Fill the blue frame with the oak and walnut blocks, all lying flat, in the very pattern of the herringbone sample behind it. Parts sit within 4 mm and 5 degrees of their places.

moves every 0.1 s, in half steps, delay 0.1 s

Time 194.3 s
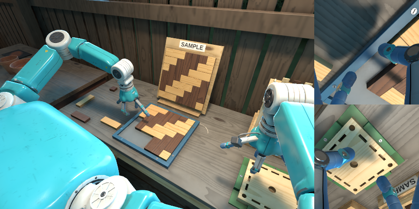C537 R565609326500600500553500585043t500472623i593500612m500528623r406500610e544568257 L464632414506600504557494582042t500528623i592500612m500472623r404500609e397560437

L437516492494502508500
L457512494494502508500
L478504496
hold
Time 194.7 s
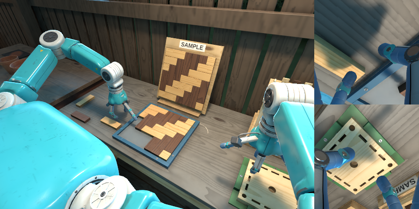C537 R565609326500600500553500585043t500472623i593500612m500528623r406500610e544568257 L452635413500600499559500581042t500528623i592500612m500472623r404500609e388560440

hold
hold
B496500504
B486500515
B476499528
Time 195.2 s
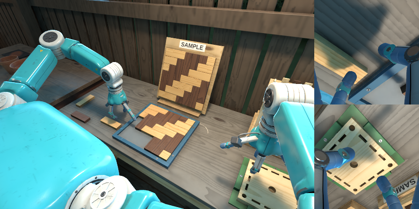C537 R565609326500600500553500585043t500472623i593500612m500528623r406500610e544568257 L451635412500600499559501581042t500528623i592500612m500472623r404500609e387560440

R494494495 B475500530
B484502519
R505502504
hold
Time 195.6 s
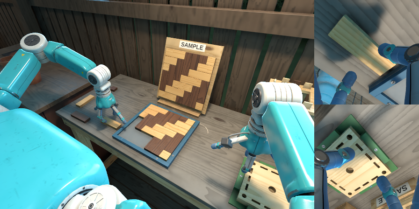C537 R558608327500600501548499588043t500472623i593500612m500528623r406500610e543568257 L440634406500600500554500584042t500528623i592500612m500472623r404500609e375560431

hold
hold
hold
hold
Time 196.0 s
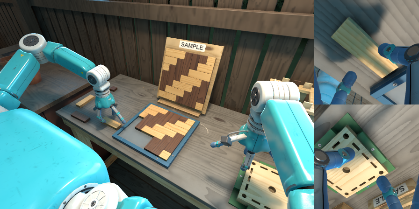C537 R559609328500600501547500588043t500472623i593500612m500528623r406500610e543568258 L439635406500600500553500585042t500528623i592500612m500472623r404500609e374560430

L501520498 B500500500
L501538496t500498501m500503500
L502538497500502500500t500497499i503500497m500506498r501500501
L501524498t500498500i504500497m500502499r499500500
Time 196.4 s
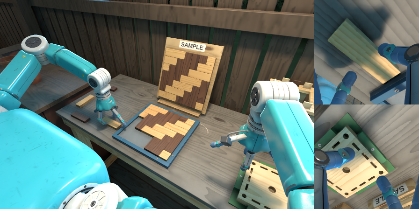C537 R559609329500600500547500588043t500472623i593500612m500528623r406500610e543568258 L440640406500600499553501585040t500527623i592500612m500473623r404500609e376564431

L500510500
Li502500498m500499501
Li503500497
Lt500497500m500503500
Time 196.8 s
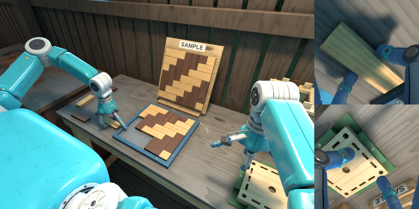C537 R559609329500600500547500588043t500472623i593500612m500528623r406500610e543568258 L440643406500600499554501584037t500526623i594500611m500475623r405500609e376564431

Lt500496500m500505500
Lt500496500m500505500
Lt500499500m500501500
L498498499t500497499i502500498m500505498r499500499
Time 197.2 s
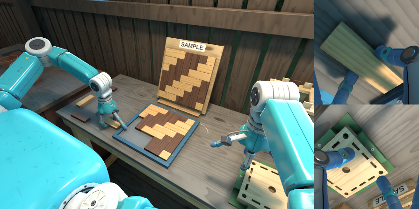C537 R559609329500600500547500588043t500472623i593500612m500528623r406500610e543568258 L440643406500600499554501584033t500523623i593500612m500477624r405500610e376564431

Lt500496498i499500500m500507497r502500502
L498494499t500495498i498500501m500508497r504500503
L498480499t500495498i498500501r504500503
L502462497r503500503
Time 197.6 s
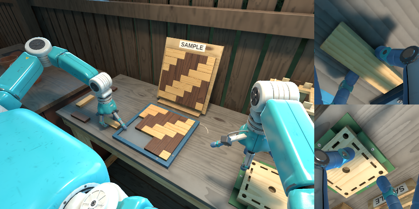C537 R559609329500600500547500588043t500472623i593500612m500528623r406500610e543568258 L440643407500600499554501584032t500523623i590500614m500477623r407500612e376564431

L515454486i501500499r504500503
L533454475
L555462458r502500501
L573472444500502500500
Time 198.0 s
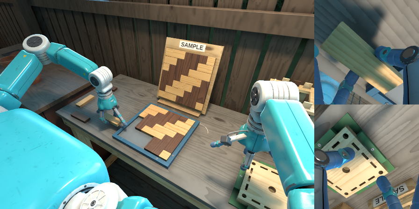C537 R559609329500600500547500588043t500472623i593500612m500528623r406500610e543568258 L445633403500600499554501584031t500523623i586500617m500477623r414500617e382560427

L582486438
L586496436
L582504438e587506447
L574508442
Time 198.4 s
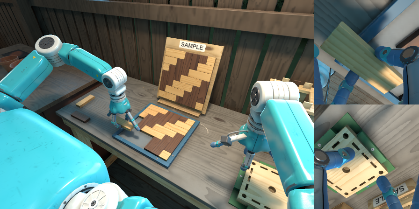C537 R559609329500600500547500588043t500472623i593500612m500528623r406500610e543568258 L461631391500600499555501584031t500523623i586500617m500478623r415500618e397560421

L557508455501502498500
L541506468
L522502484
hold
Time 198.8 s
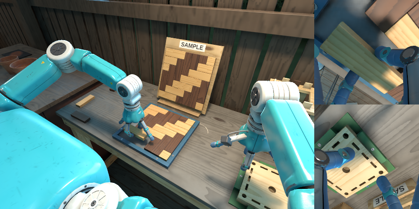C537 R559609329500600500547500588043t500472623i593500612m500528623r406500610e543568258 L475633381500600500555501583031t500523623i586500617m500478623r415500618e411563411

hold
hold
hold
hold
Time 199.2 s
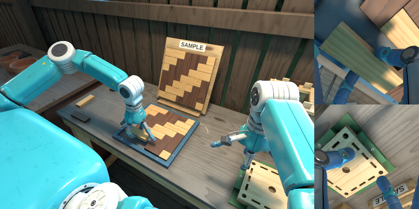C537 R559609329500600500547500588043t500472623i593500612m500528623r406500610e543568258 L475633380500600500555500583031t500523623i586500617m500478623r415500618e411563410

L500516497
L501532496
L504530495
L504518495498500499500
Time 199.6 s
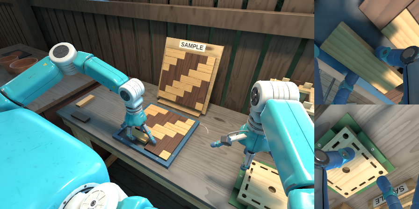C537 R559609329500600500547500588043t500472623i593500612m500528623r406500610e543568258 L476637380500600500555500583031t500523623i586500617m500478623r415500618e412565410

L502510497495500494500
L500506500491500489500t500496499i503500498m500505498r496500497
L501502498494500491500t500499500i501500499m500502500r499500499
Lt500501500i501500500m500499500r500500501
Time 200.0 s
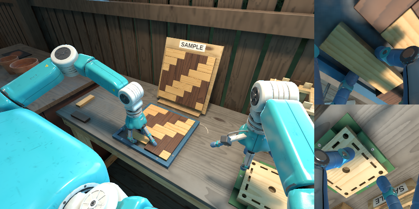C537 R559609329500600500547500588043t500472623i593500612m500528623r406500610e543568258 L476640380505600496555501583031t500522623i586500617m500477623r415500618e411567413

L500496497t500502500i499500501m500498500
Lt500504500m500497500r499500499
Lm500496500
Lr499500500
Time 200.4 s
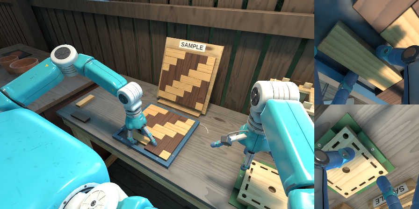C537 R559609329500600500547500588043t500472623i593500612m500528623r406500610e543568258 L476641380506600495555501583036t500525623i586500617m500475623r416500618e411567413

Li505500496r494500496
L498496499503500500500t500501500i506500495r492500494
L497492498510500493500i506500495r493500494
L497486498519500487500i507500494r494500495
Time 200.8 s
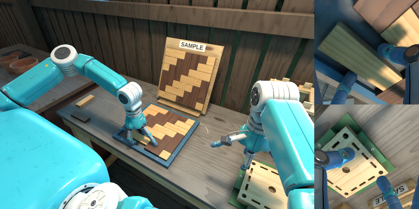C537 R559609329500600500547500588043t500472623i593500612m500528623r406500610e543568258 L476640380506600496555500583041t500527623i588500615m500472623r411500615e411567413

L497484500523500485500i506500495r495500496
L502488504519500487500r496500497
L509494514511500491500
L515498523
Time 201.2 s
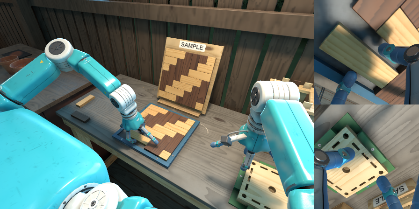C537 R559609329500600500547500588043t500472623i593500612m500528623r406500610e543568258 L477638380516598510555482582042t500528623i595500609m500472623r404500609e410560410

L515498521
L509498511
hold
hold
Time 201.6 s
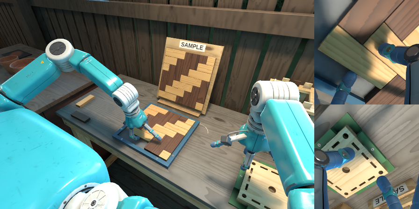C537 R559609329500600500547500588043t500472623i593500612m500528623r406500610e543568258 L479638385518598512554480582042t500528623i596500609m500472623r404500609e410561411

hold
L498484496495500506500
L495472496491500513500
L487468515492498511500
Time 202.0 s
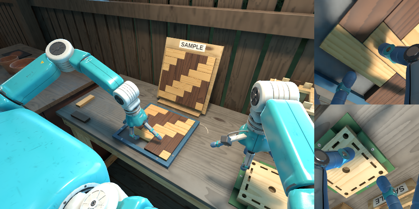C537 R559609329500600500547500588043t500472623i593500612m500528623r406500610e543568258 L479635384513599509555485582042t500528623i596500609m500472623r404500609e410561411

L476470540
L464478567498498503500
L455486583498498503500
L453492589498498503500
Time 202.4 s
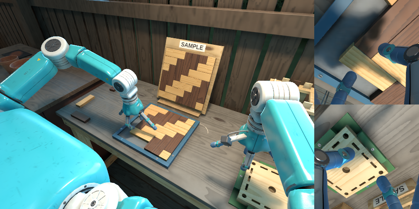C537 R559609329500600500547500588043t500472623i593500612m500528623r406500610e543568258 L473631395510599507554489583042t500528623i596500609m500472623r404500609e404560416

L452496591498498503500
L451498588498498503500
L453498589499496502500
L453496589499496502500
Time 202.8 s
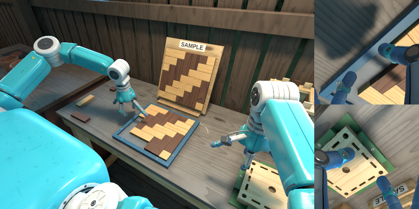C537 R559609329500600500547500588043t500472623i593500612m500528623r406500610e543568258 L462631415508600505553492584042t500528623i596500609m500472623r404500609e390562425

L452496591498498503500e450506521
L453496589498498503500
L453496589498498503500
L452498591498498503500
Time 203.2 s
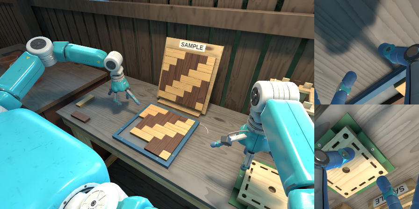C537 R559609329500600500547500588043t500472623i593500612m500528623r406500610e543568258 L452631436506600503551494586042t500528623i596500609m500472623r404500609e379564430

L452498591
L453496589499496502500
L453496589498496503500
L453498589
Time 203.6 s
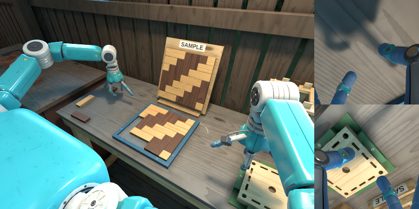C537 R559609329500600500547500588043t500472623i593500612m500528623r406500610e543568258 L441631456504600502550497587042t500528623i596500609m500472623r404500609e371567433

L453500589499498502500
L455506586498496503500
L459514577
L468518561500498503500
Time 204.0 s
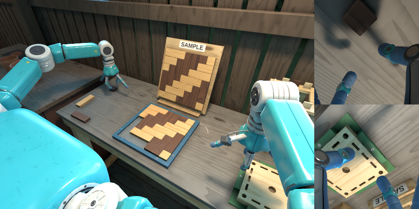C537 R559609329500600500547500588043t500472623i593500612m500528623r406500610e543568258 L431632475501600499548500588042t500528623i596500609m500472623r404500609e370572435

L477514542500498503500
L489506519
hold
L498496499500500500500
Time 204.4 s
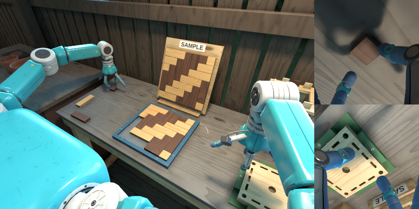C537 R559609329500600500547500588043t500472623i593500612m500528623r406500610e543568258 L427635483500600499547501588042t500528623i596500609m500472623r404500609e372577436

hold
L501498498
L501502498
L500518500
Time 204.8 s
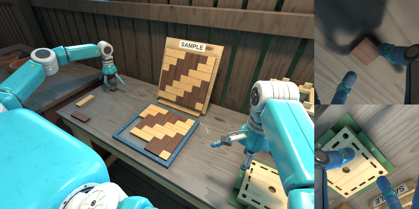C537 R559609329500600500547500588043t500472623i593500612m500528623r406500610e543568258 L427636483500600499547501588042t500528623i596500609m500472623r404500609e373577436

L498534499t500499500m500501500
L500534497t500496499i499500501m500506498r501500501
L501522498t500498500i501500500m500502500r500500499
L500510497t500497499i499500501m500505499r501500500
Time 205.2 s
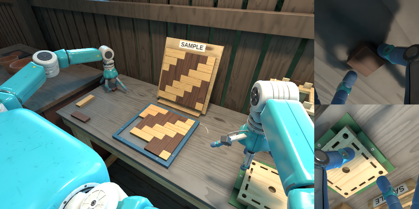C537 R559609329500600500547500588043t500472623i593500612m500528623r406500610e543568258 L427642483500600499547501588038t500526623i596500609m500474623r404500609e373580436

L498502499t500500501i500500499m500499501r499500499
hold
Lt500497500m500503500
Lt500494500m500505500
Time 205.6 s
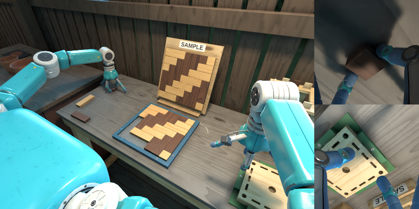C537 R559609329500600500547500588043t500472623i593500612m500528623r406500610e543568258 L427644483500600499547501588037t500525624i593500611m500475623r406500610e373581437

hold
Lt500499499m500502499
Lt500496498i502500498m500508497r501500500
Lt500496497i499500500r503500502
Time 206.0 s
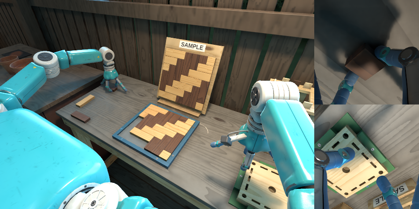C537 R559609329500600500547500588043t500472623i593500612m500528623r406500610e543568258 L427643483500600499547501588032t500523623i593500612m500477623r405500610e373581437

L498494499t500494498i498500501r504500503
L498478499i498500501r502500502
L501462496500502500500
L507454480500516500500i501500499r499500499
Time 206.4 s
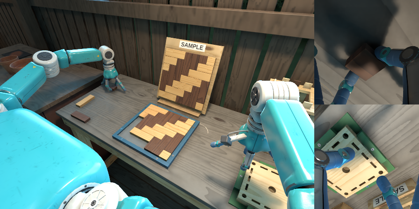C537 R559609329500600500547500588043t500472623i593500612m500528623r406500610e543568258 L427641483500600499547501588031t500522623i587500616m500477623r412500615e373580436

L515454462500530500500
L524462439500534500500
L533472420500536500500e489464492
L537484411500536500500e496470492
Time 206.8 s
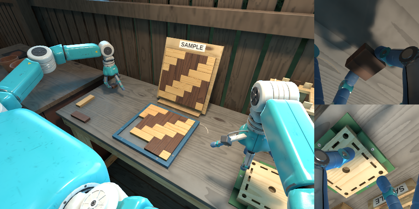C537 R559609329500600500547500588043t500472623i593500612m500528623r406500610e543568258 L432633473500600499565501576031t500522623i585500617m500477623r414500617e371574436

L539492408500536500500
L541498409500536500500
L541498406500536500500
L541496406500536500500
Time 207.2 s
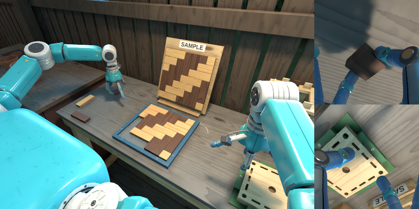C537 R559609329500600500547500588043t500472623i593500612m500528623r406500610e543568258 L441632453499600500584501555031t500522623i585500617m500477623r414500617e371569434

L541496406498536499500
L541498406498536499500
L541498406500536500500
L541498406500536500500
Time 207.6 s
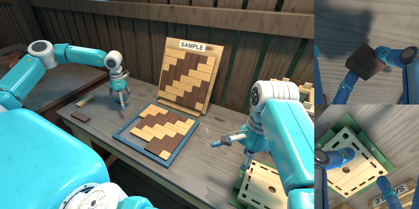C537 R559609329500600500547500588043t500472623i593500612m500528623r406500610e543568258 L451631430500600500596501526031t500522623i585500617m500477623r414500617e380567431

L541496409498536499500
L541498409498536499500
L541498406500536500500e557492472
L541498406500536500500
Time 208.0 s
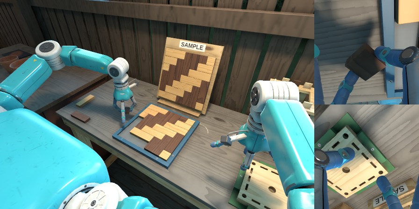C537 R559609329500600500547500588043t500472623i593500612m500528623r406500610e543568258 L459632412500600499600500502031t500522623i585500617m500477623r414500617e388567428

L539498408500536500500
L541498409498536499500
L541498409498536499500
L539502412501536498500
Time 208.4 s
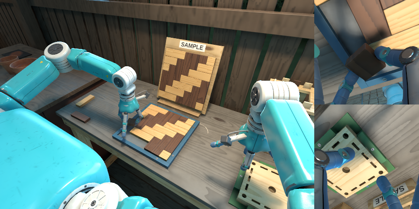C537 R559609329500600500547500588043t500472623i593500612m500528623r406500610e543568258 L470632389500600499596500471031t500522623i585500617m500477623r414500617e404567418

L537504418501534498500
L528506434500536500500
L518504454498534499500
L510502475498520499500
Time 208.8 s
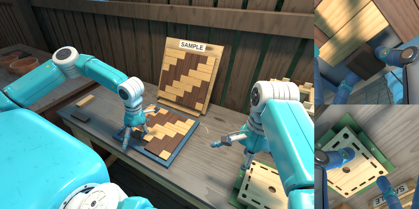C537 R559609329500600500547500588043t500472623i593500612m500528623r406500610e543568258 L476633376500600499586500449031t500522623i585500617m500477623r414500617e413568412

hold
hold
hold
hold
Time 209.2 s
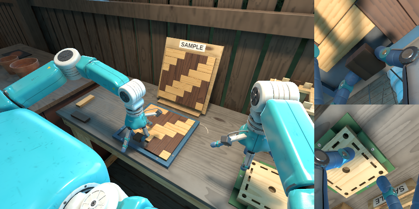C537 R559609329500600500547500588043t500472623i593500612m500528623r406500610e543568258 L477633374500600499583499445031t500522623i585500617m500477623r414500617e415569410

hold
hold
hold
L496512499
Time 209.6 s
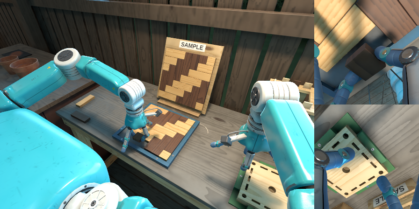C537 R559609329500600500547500588043t500472623i593500612m500528623r406500610e543568258 L477633374500600499583499445031t500522623i585500617m500477623r414500617e415569410

L496526499
L499522502
L502510504
L502506501
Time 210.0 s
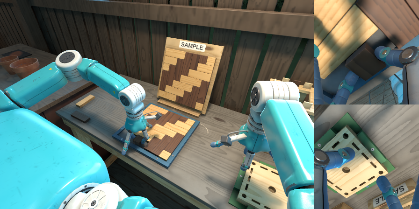C537 R559609329500600500547500588043t500472623i593500612m500528623r406500610e543568258 L477638374500600499583499445031t500522623i585500617m500477623r414500617e415571411

L500510500503500500500
L500510500508500496500
L498506499513500492500t500496499i503500498m500506498r498500499
L498502499t500499499i501500500m500502499r499500500
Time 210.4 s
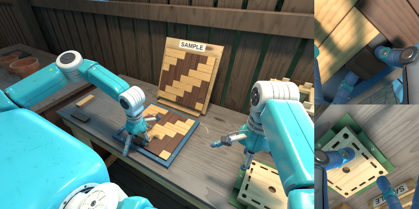C537 R559609329500600500547500588043t500472623i593500612m500528623r406500610e543568258 L477640374502600503583500445031t500522623i585500617m500477623r414500617e415572410

Lt500501500m500499500
Lt500502500i499500501m500498500
Lt500503500m500497500
Lt500504500m500496500
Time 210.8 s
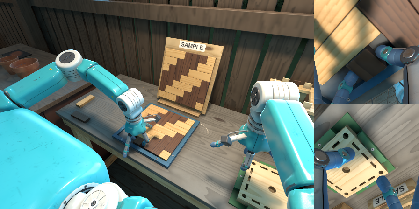C537 R559609329500600500547500588043t500472623i593500612m500528623r406500610e543568258 L477640374504600505583500445035t500524623i586500617m500476623r414500617e415571410

Lt500504500i501500499r497500498
Li506500496r495500496
Li505500496r493500494
Li509500493r493500495
L498496499500500497500
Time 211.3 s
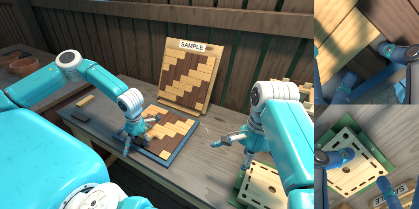C537 R559609329500600500547500588043t500472623i593500612m500528623r406500610e543568258 L477640374504600505583500445042t500528623i587500616m500472623r413500616e415571410

L497490500494500488500
L497486500487500481500r496500496
L498486499485500477500r496500497
L504490495485500479500i503500497
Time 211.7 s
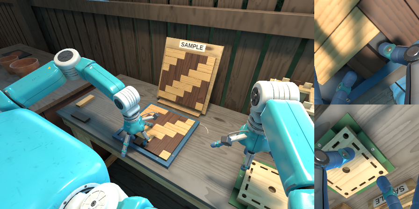C537 R559609329500600500547500588043t500472623i593500612m500528623r406500610e543568258 L477639374511599500583491445043t500529623i591500613m500472623r407500611e412571414

L515492489491500489500i503500497e496504505
L526496484e516498484
L523498485
L514498491
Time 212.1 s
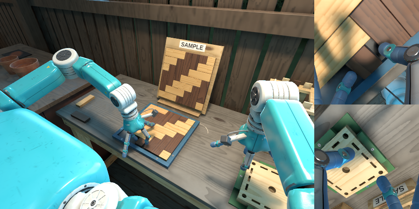C537 R559609329500600500547500588043t500472623i593500612m500528623r406500610e543568258 L480638372521598493582479446043t500529623i591500613m500472623r404500609e410571416

hold
hold
hold
L497484500503500507500
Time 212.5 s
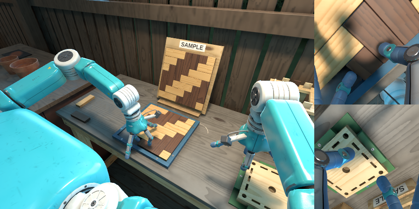C537 R559609329500600500547500588043t500472623i593500612m500528623r406500610e543568258 L482638371521598494582479446043t500529623i591500613m500472623r404500609e412572414

L492472504505502514500
L480470510505514514500
L463474520503528507500
L442478532502536504500
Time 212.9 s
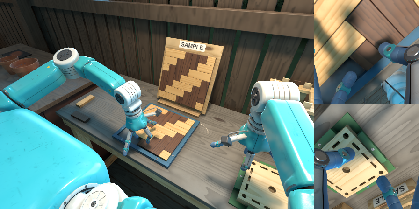C537 R559609329500600501547500588043t500472623i593500612m500528623r406500610e543568258 L479633373513599495579487440043t500529623i591500613m500472623r404500609e410569415

L429484540502538504500
L425492542502538504500
L424496544500536503500
L422496543502536504500
